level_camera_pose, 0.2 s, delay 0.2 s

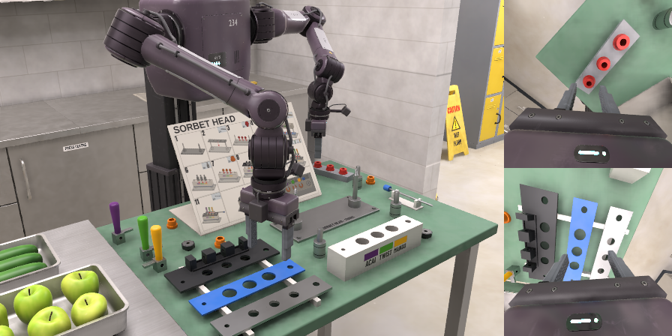R 23 496 851, -1 100 1, 79 1 -61, 74. L 213 533 1540, 0 100 0, -17 0 -99, 42. Base. Camera 604, -1 36 93, 100 2 0
R506624463499600501579501439074 L553633635500600500483500401042 B500500500

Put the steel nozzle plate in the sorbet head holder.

R508636448500600500559500419074
